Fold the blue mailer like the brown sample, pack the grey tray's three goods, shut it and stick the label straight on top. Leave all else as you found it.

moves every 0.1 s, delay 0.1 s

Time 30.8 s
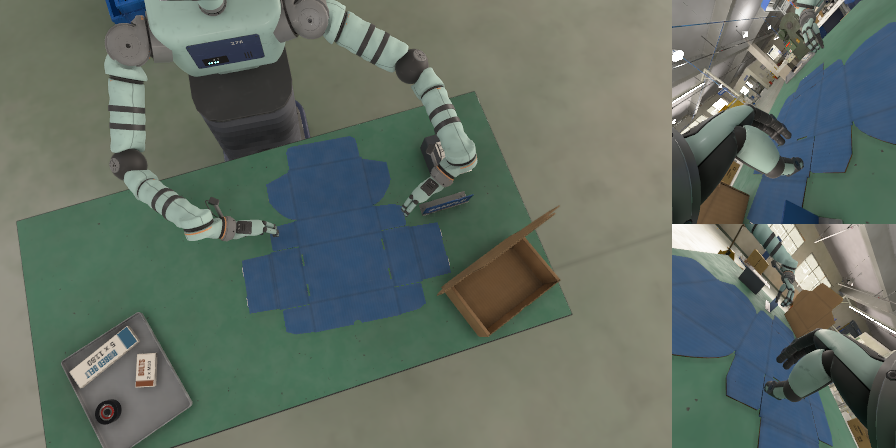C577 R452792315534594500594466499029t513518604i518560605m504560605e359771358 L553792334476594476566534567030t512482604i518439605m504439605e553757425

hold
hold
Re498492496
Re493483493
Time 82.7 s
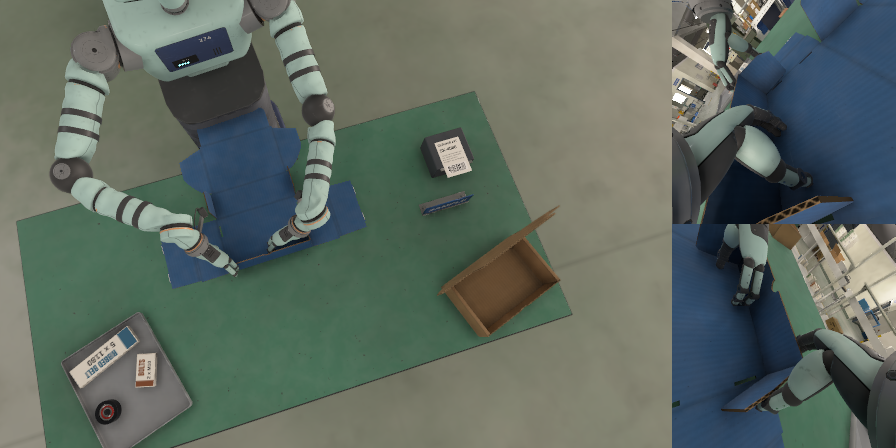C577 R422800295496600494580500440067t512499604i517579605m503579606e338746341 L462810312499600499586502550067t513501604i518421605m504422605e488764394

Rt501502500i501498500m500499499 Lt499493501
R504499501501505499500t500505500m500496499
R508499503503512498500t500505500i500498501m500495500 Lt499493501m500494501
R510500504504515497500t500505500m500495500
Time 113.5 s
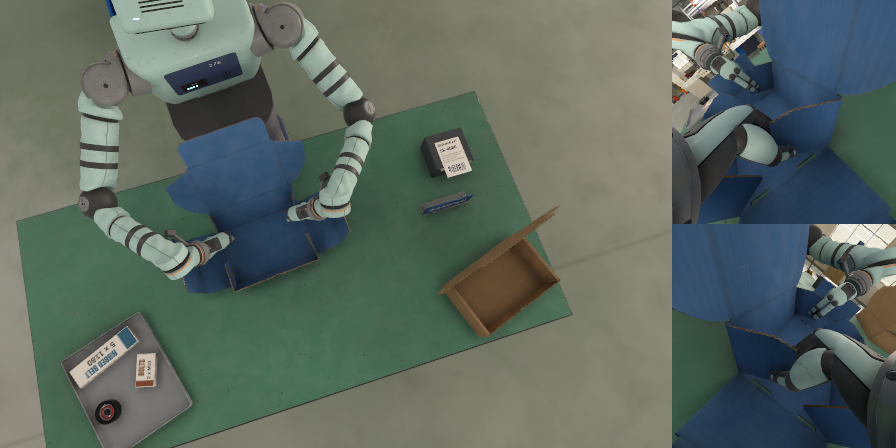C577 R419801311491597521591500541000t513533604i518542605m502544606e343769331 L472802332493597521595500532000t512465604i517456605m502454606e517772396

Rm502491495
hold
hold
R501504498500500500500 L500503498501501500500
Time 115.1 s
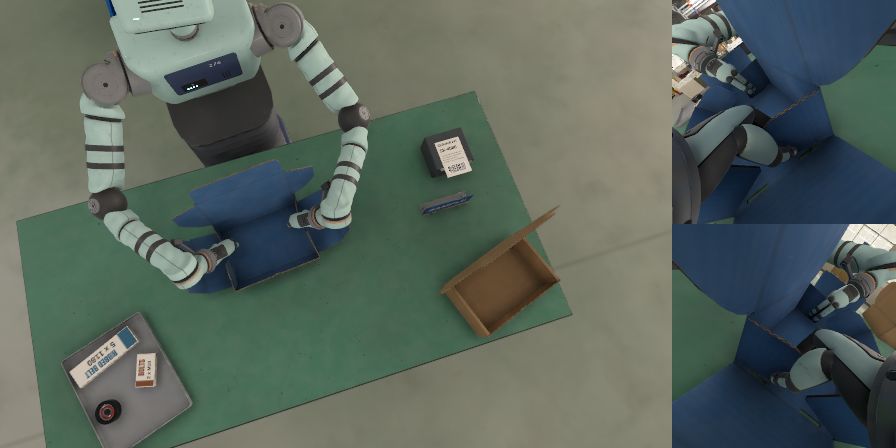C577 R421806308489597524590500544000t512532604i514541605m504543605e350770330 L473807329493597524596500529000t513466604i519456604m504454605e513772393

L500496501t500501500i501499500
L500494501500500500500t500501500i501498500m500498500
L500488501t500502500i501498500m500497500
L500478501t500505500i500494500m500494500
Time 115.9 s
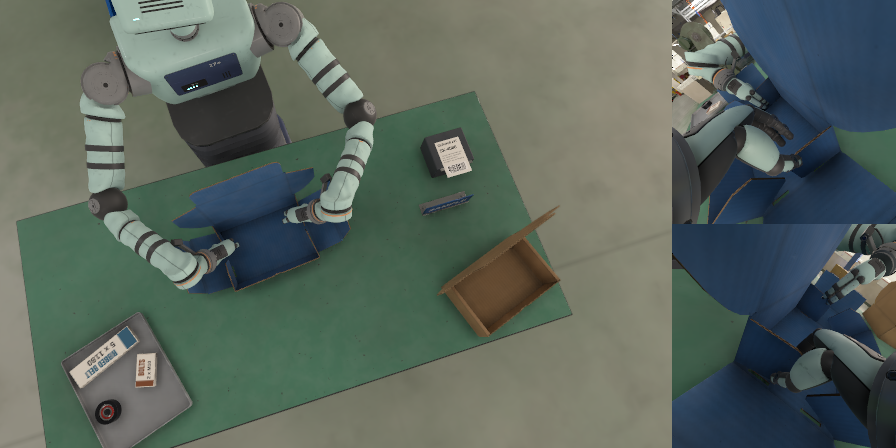C577 R421807308489597524590500544000t512532604i514541605m504543605e350770331 L473790328493597523596500530029t513481605i520440606m503439606e517764391

L506482468491490495500
L507494462489488494500
L507500460489488494500
L508502459488487493500t500501500
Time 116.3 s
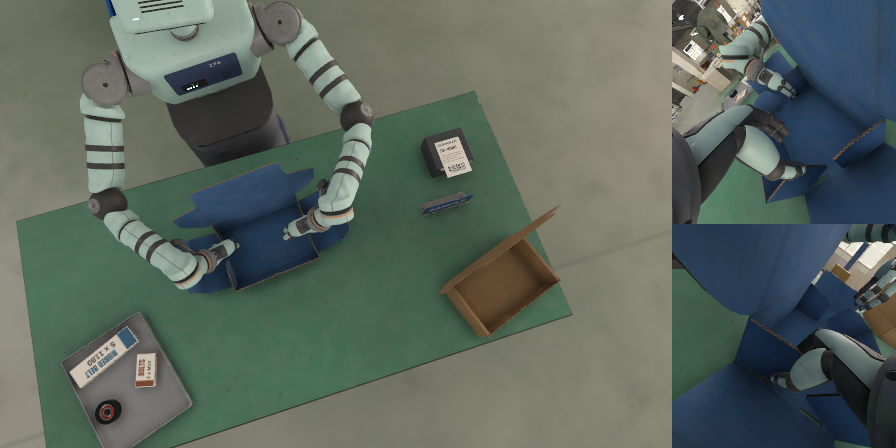C577 R421807308489597524590500544000t511532604i514541605m503543605e350770331 L476783313498600510590498544043t512488605i518433605m503432606e514758386

L508501459488487493500
L508502460488487493500
L508504460487487492500
L507507464488489493500
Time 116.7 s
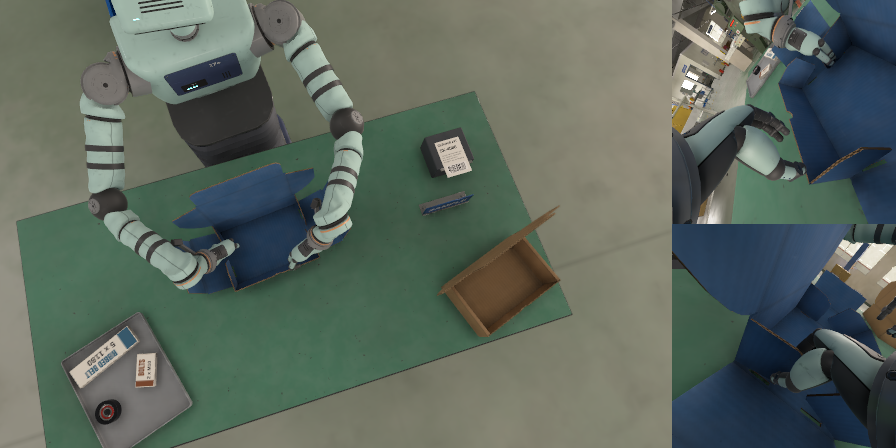C577 R421807308489597524590500544000t511532604i514541605m503543605e350770331 L480784294507600494580498561044t512489605i518433605m503432606e507756380

Rt502521491i502488495 L503514479492493495500
L500523494496496497500
L499526503
L499523505
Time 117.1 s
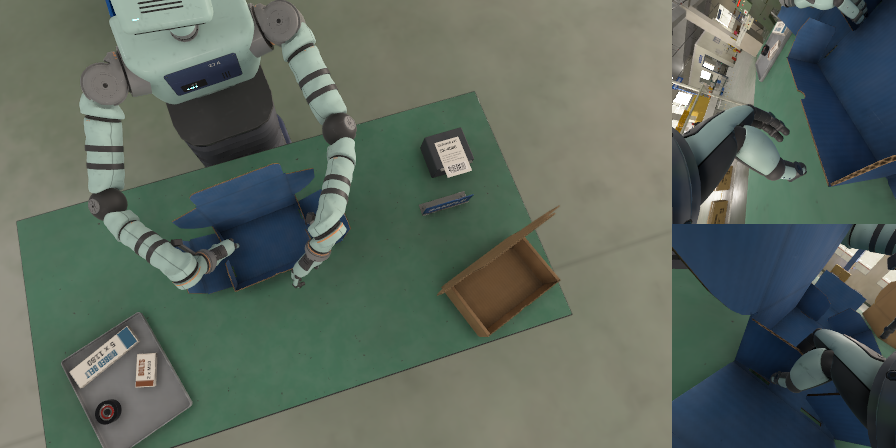C577 R421807308489597524590500544000t511532604i515541605m503543605e350770331 L481792286514598486573499568044t512489605i518433605m503432606e502758378

L499514504
Rm501491494 L499505503
hold
hold
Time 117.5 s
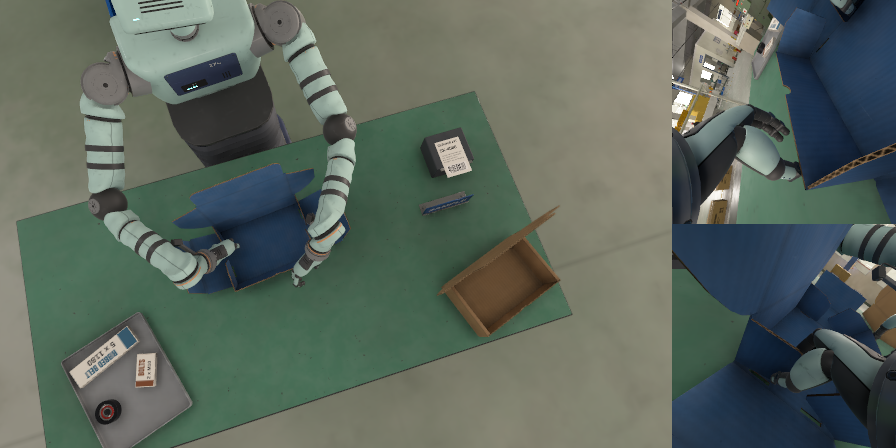C577 R421807308489597524590500544000t511532604i515541605m501543605e350770331 L481797287514598485573500568044t512489605i518433605m503432606e503762379

L498496505
L496494510
L496494513
Rt501520491i501489495m503490494 L496494513
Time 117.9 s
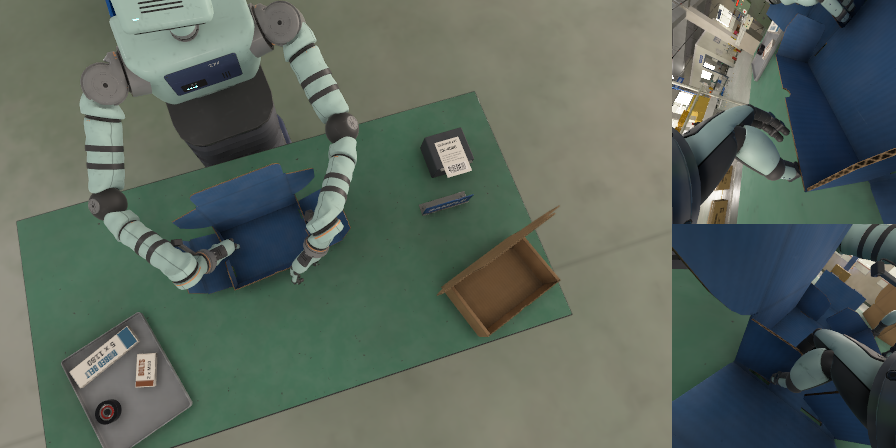C577 R421807308489596524590500544000t511532604i515541605m501543605e350770331 L479796290515598485573500568044t512489605i518433605m503432606e505763382

L495494513
R499502501 L495495513t501500500
R498502500504501503500 L496497509
R498502499508502506500 L498497504
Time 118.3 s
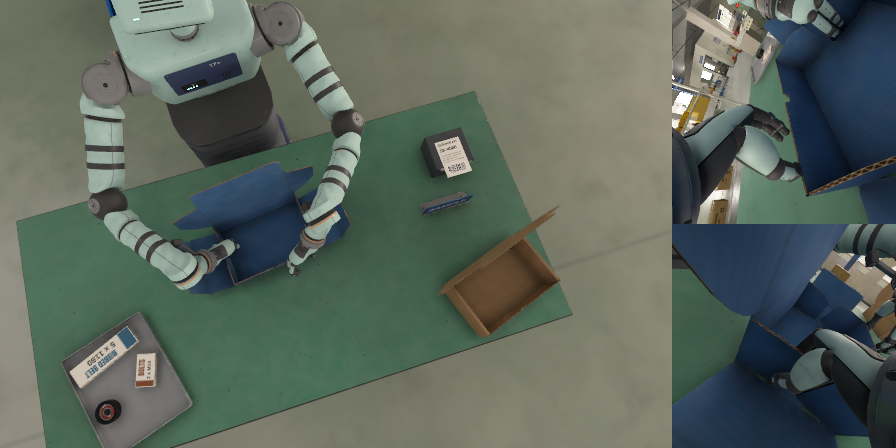C577 R421807308487596526590500543000t510532604i514541605m501543605e351769330 L478794295515598485573500568044t512489604i518433605m503432606e508765385

R497503498511502507500 L499498502
R497503498512502508500 Lt502500500
R496503498512502509500
R496503498512502509500
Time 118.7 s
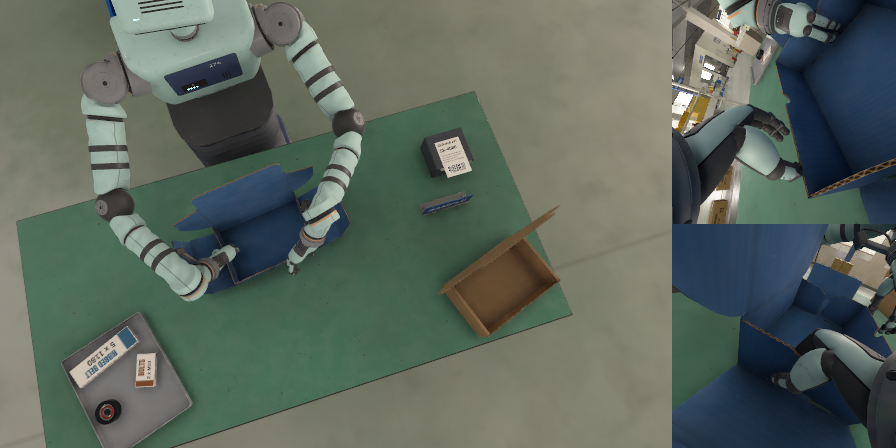C577 R420807307478588541591503541000t510532604i514541605m501542605e356766328 L477794295515598485573500568044t513489604i518433605m503432606e509765385

R497502500507501506500
R498503501
hold
Rt500521491
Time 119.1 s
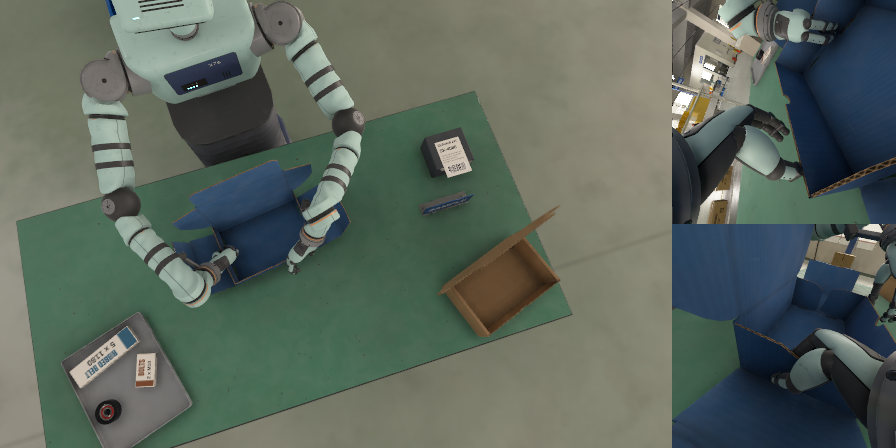C577 R419807307474584548591505541000t510531604i514541605m501542604e362763328 L477794295514598485573500568044t513489604i518433605m503432606e509765385

hold
hold
L500499500
L500500499
hold
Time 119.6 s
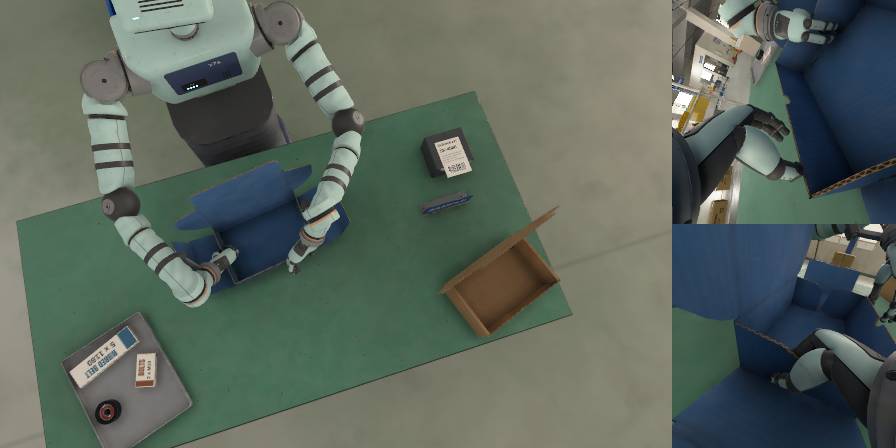C577 R419807307474584547591505541000t510531604i514541605m501542604e361764328 L477794295514598485573500568044t513489604i518433605m503432606e508765384

L500499500
Lt499500500
hold
L500491499
L501477498
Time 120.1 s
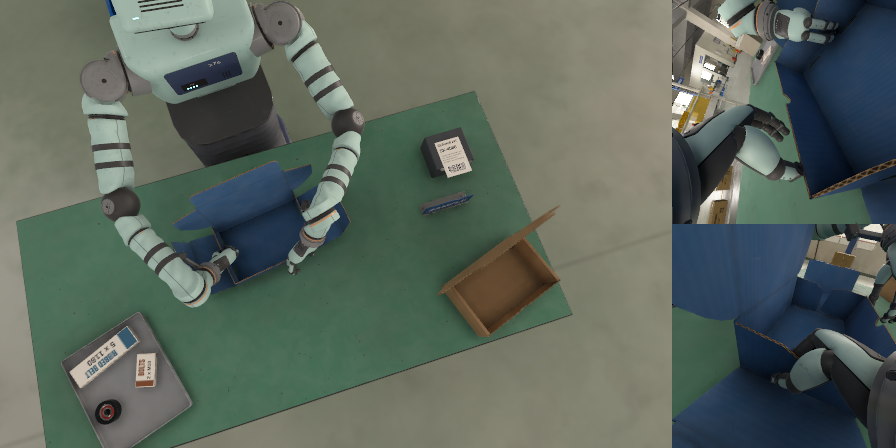C577 R419807307474584547591505541000t510531604i514541605m501542604e361764328 L477794295514598485573500568044t513489604i518433605m503432606e508765384

L503469503500502501500
L507469514501504503500
L512475527503507505500
Rt499521491 L515484540505510508500
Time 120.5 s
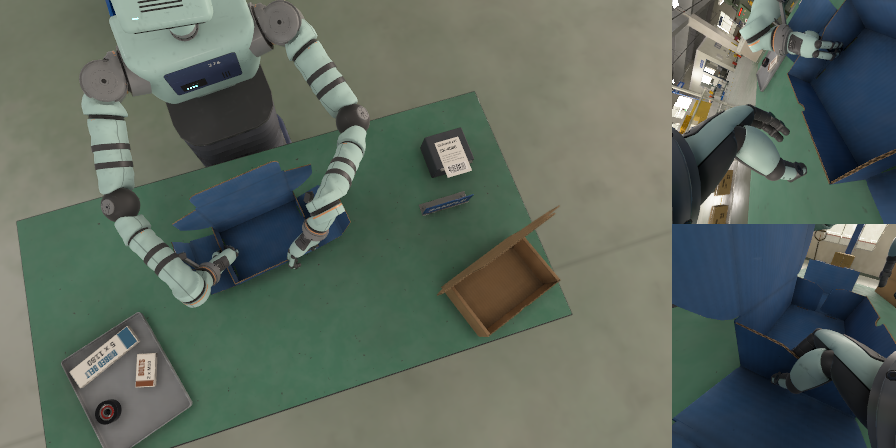C577 R419807307474584547591505541000t510532604i514541605m501542604e361764328 L480782299511598485576501565044t513489604i518433605m503432606e512760384

L517489547505511509500
L518490549505512509500
L521491548504511509500
L526493544503509510500
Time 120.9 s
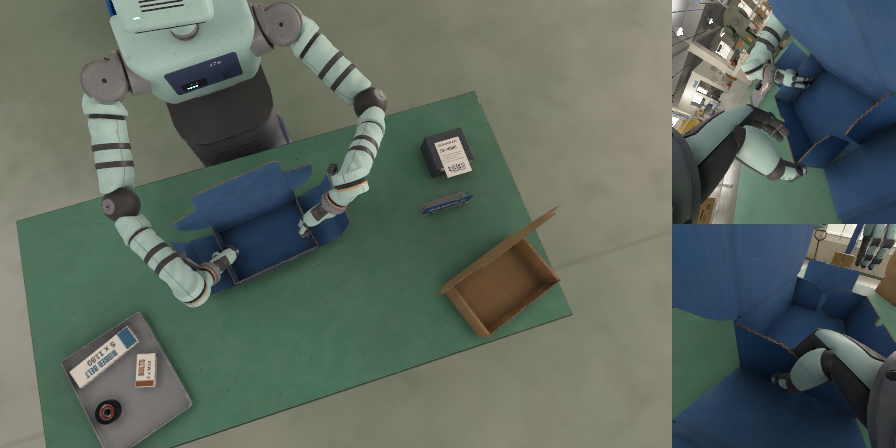C577 R419807307474584547591505540000t510531604i514541605m501542604e361764328 L487777319497599490585508552044t513489604i518433605m503432606e523760397

L533497538500505512500e517509536
L542501530496500513500e512514537
L548504524494497514500
L550505522493496515500
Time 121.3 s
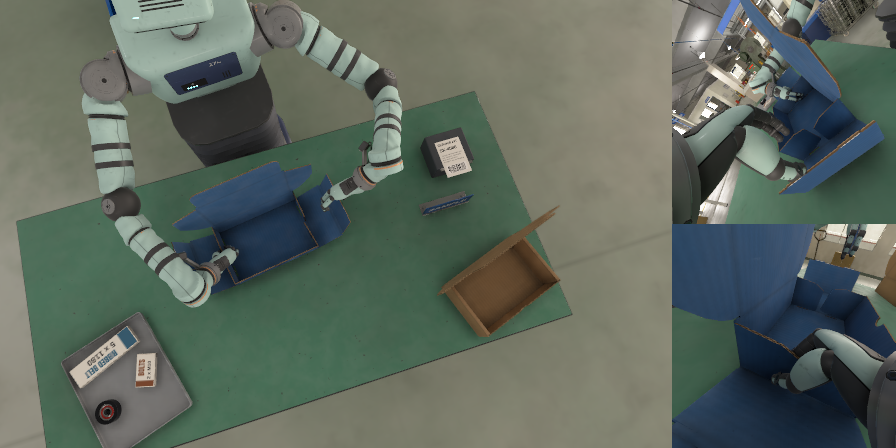C577 R419807307474584547591505540000t510531604i514541605m501542604e362763328 L505776335476596486584528547044t513489604i518433605m503432606e533765418

L540511517492497514500
L523521510492498514500
L508530503492499514500
L499534500492499514500
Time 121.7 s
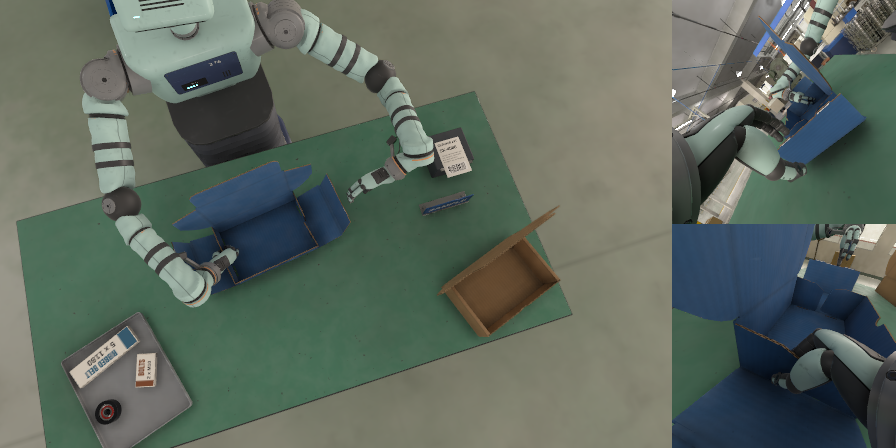C577 R419807307474584547591505540000t510531604i514541605m501542604e362763328 L516784340457586473573551545044t513489604i518433605m503432606e530774426

L495535498492499513500
L494535498492500513500
L495527499494500510500
L497512499
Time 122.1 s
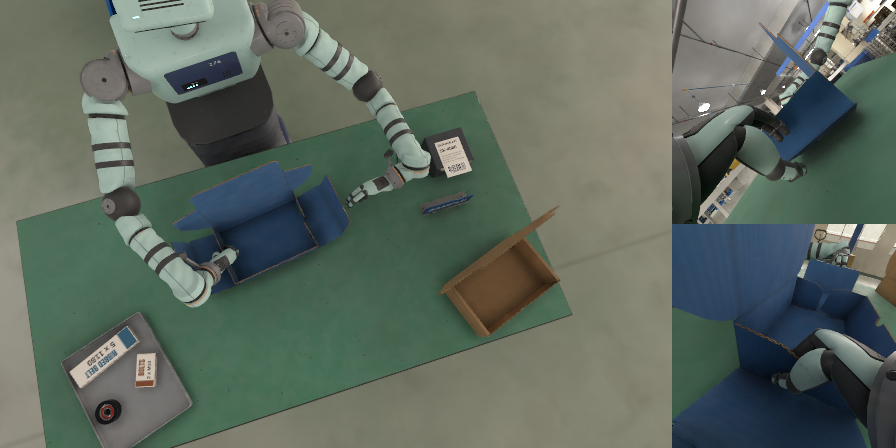C577 R419807307474584547591505541000t510531604i514541605m501542604e362763328 L514798339442573464562568539044t513489604i518433605m503432606e524784425

hold
Rt498521490m503490494 L499499500500500500500
hold
hold
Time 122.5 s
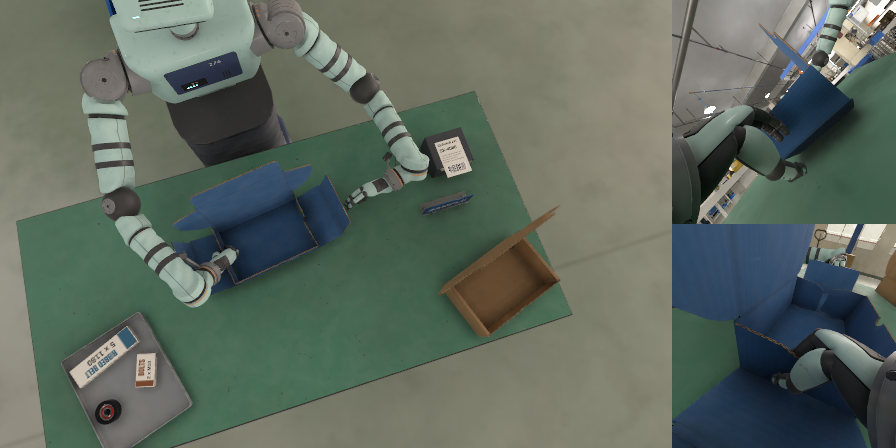C577 R419807307474584547591505540000t509532604i514541605m502542604e362763328 L514799339441572463561570538044t513489604i518433605m503432606e522786425

R498503502504500501500 L492497501500499500500
R498502501505500502500t499521491m502491495 L484496502499498501500
L482497502499498502500
R498503502504500502500 L482497501499498502500
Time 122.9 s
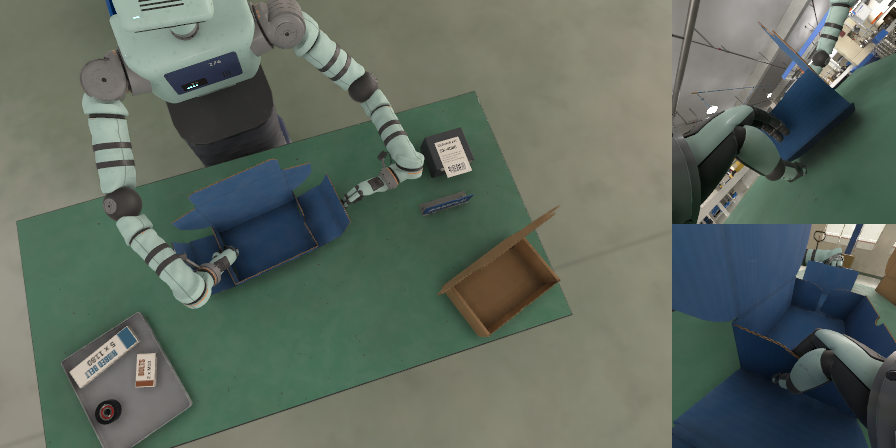C577 R419807307473583549591505541000t509532604i514541605m502542604e363763328 L509799339441571461559571539044t513489604i518433605m503432606e520789428

R498503502505500502500 L481494499
L481492496
R497503501503500502500 L481491493500502501500
L480489491500503501500
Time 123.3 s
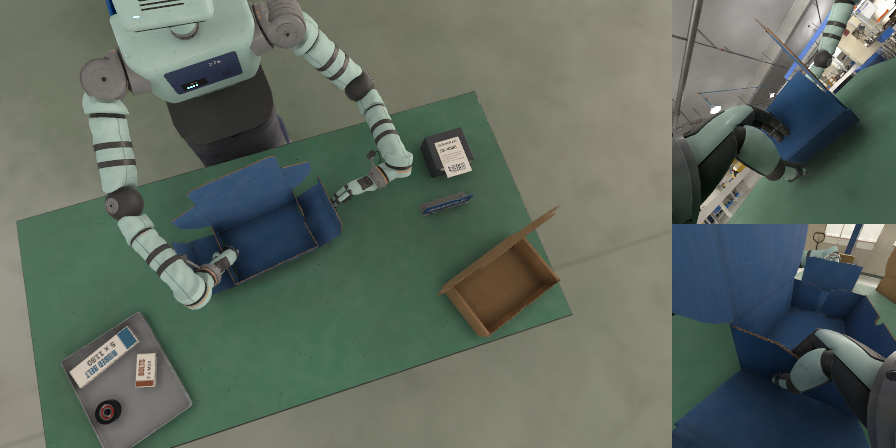C577 R419806307473582551591505541000t509531604i514541605m502542604e364762328 L501796338440570461558572538044t513489604i518433605m503432605e518791429

R498504502 L479489490500503500500
L479489490i500499501
L479491489500503500500
L479493489500503500500
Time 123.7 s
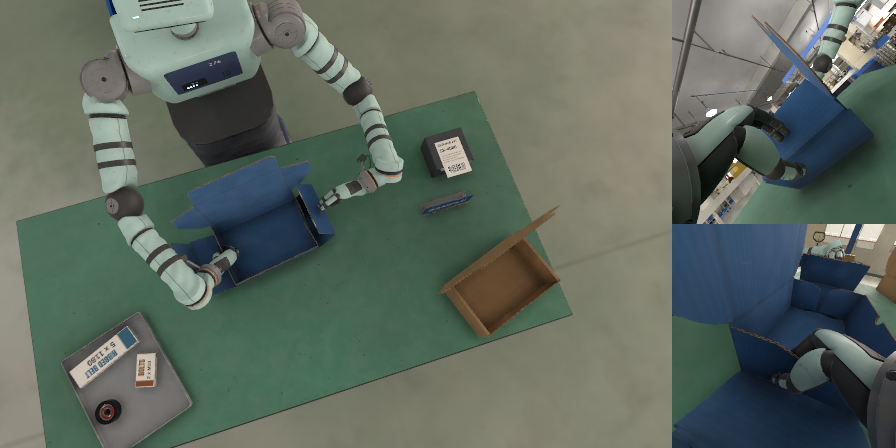C577 R419806307473582551591505541000t509531604i514541605m502542604e364762327 L492792334438569463560572536044t513489604i518433606m503432605e517791424

L478496489500503500500
L478498489500503500500
L480500490500502500500i499499500
L482501491500502500500i500499500
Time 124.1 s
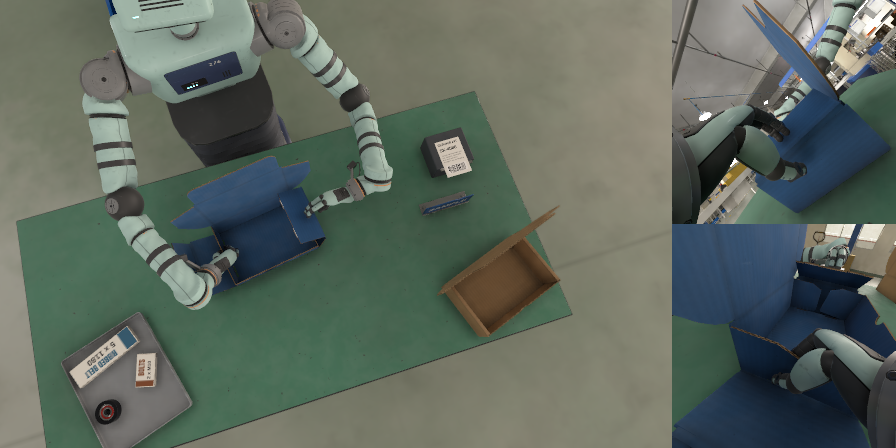C577 R419806307473582551591505541000t509531604i514541605m502542604e364762327 L483791329436569466561572533044t513489604i518432606m503433605e514791419

L485503493500502499500
L488505495i500500499
L493508497500501500500
L496509498i500501500
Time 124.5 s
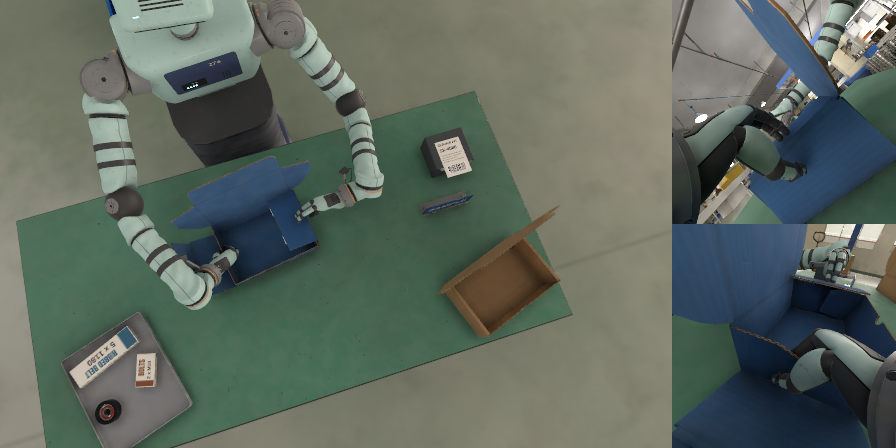C577 R419806307473582551591505541000t509531604i514541605m502542604e364762327 L478793327436569467562572532045t513489604i518432605m503431605e511792416

L498506499
hold
hold
hold
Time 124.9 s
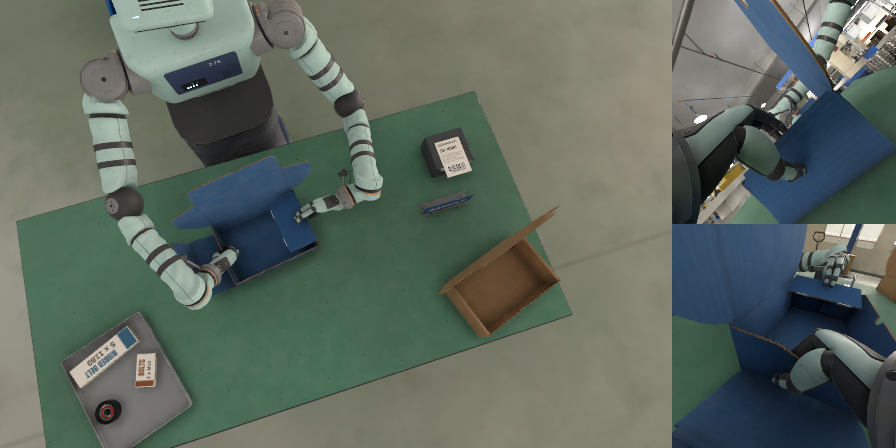C577 R419806307473582551591505541000t509531604i514541605m502542604e364762327 L478795327436569467562572531045t513489604i518432605m503432605e510793416

L498505500m501501500
L498509500500499499500
L499511501501499498500
L499512501502499496500i500502500m500502500
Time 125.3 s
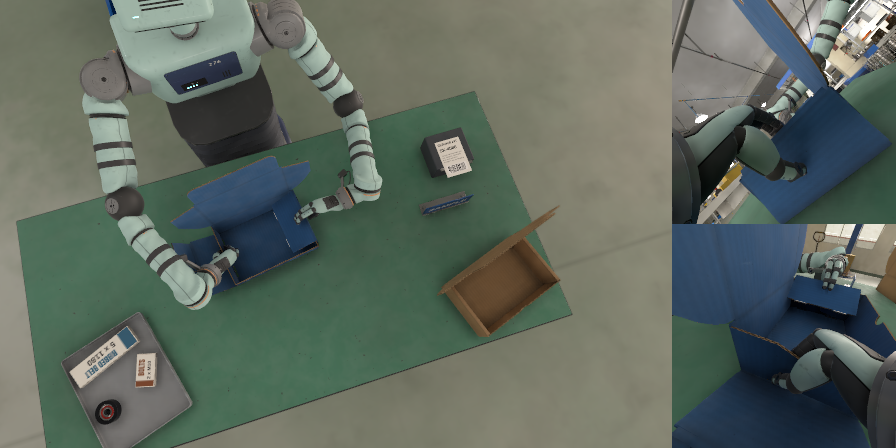C577 R419806307473582551591505541000t509531604i514541605m502542604e364762327 L478797327436569467562572532045t513489604i518432605m504432605e510794416

L499512500504500494500
L499511499505500491500
L497509497507500487500
L495509496508500484500m500504500
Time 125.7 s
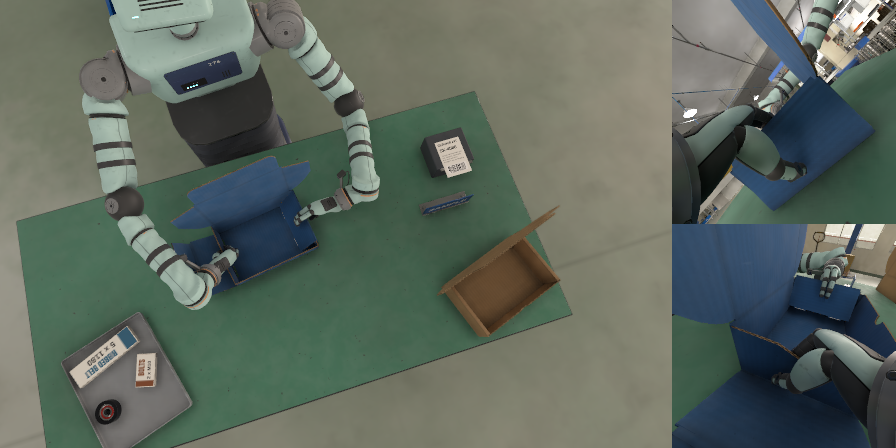C577 R419806307473582551591505541000t509531604i514541605m502542604e365762328 L477802326446579472570561537046t513489604i518430605m504430605e511792416

L496509496508500485500i500504500
L496510497507500488500i500505500m500505500
L497511498505500491500
L497512498503500494500m499505500
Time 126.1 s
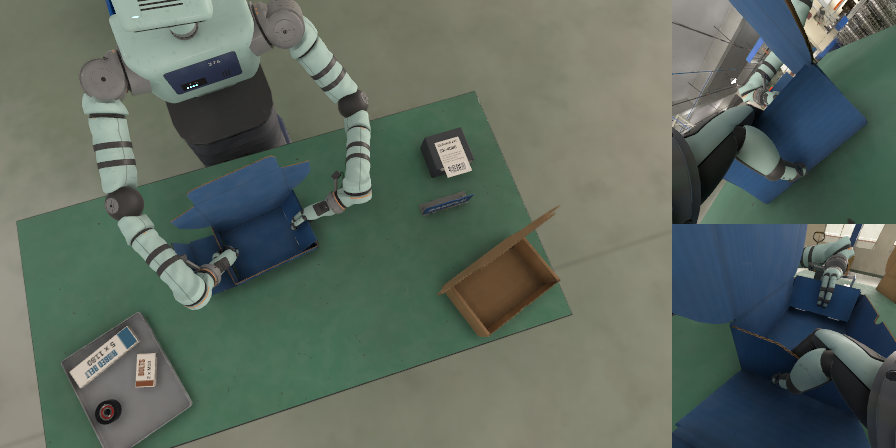C577 R419806307473582551591505541000t509531604i514541605m502542604e365762328 L476805325459589479579546541046t512489604i518431605m504431605e514789413

L498512499i500505499m499505500
L498511499502500498500
L497513498502499497500m500505500
L496515498
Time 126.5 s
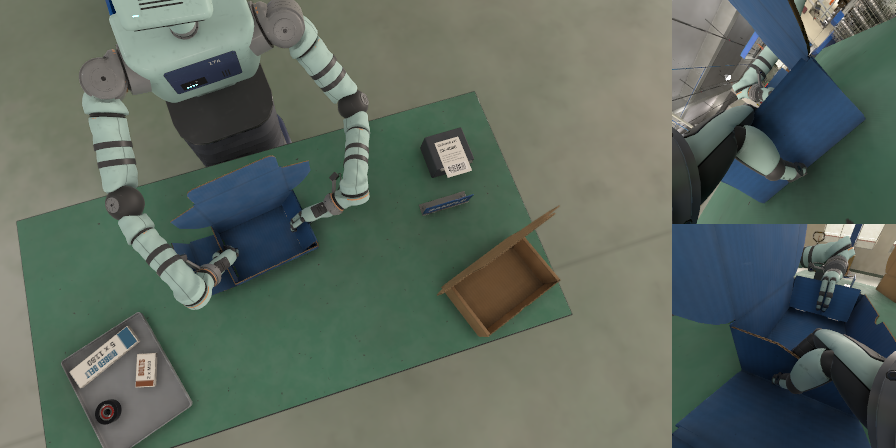C577 R419806307473581551591505541000t509532604i514541605m502542604e365762328 L475806325462590480580543542044t512489604i518433605m503433605e513788412

R498504501 L496516498502500498500i500503500
hold
Li500502501m500502501
hold
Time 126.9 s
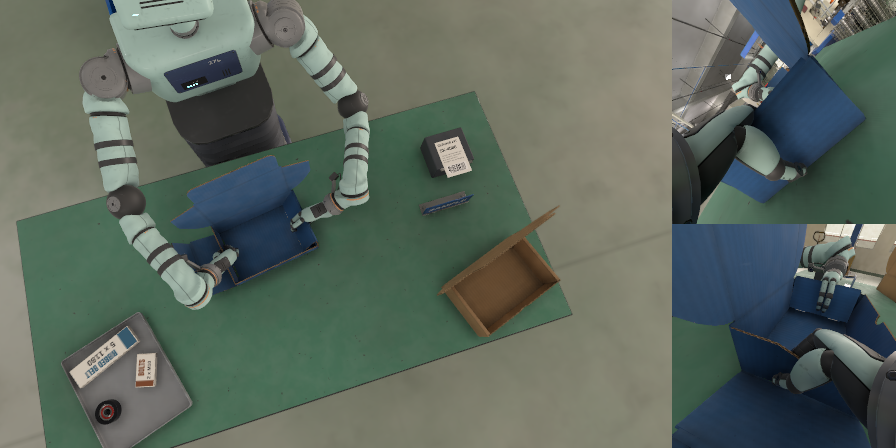C577 R419806307472581551591505541000t509532604i514541605m502542604e366762328 L475807325462590480580543541043t512489604i518434605m503434605e513788412

Li500501501
Lm500501500
Rt501522491i502490496 Li499500500
Li500498500m500500499
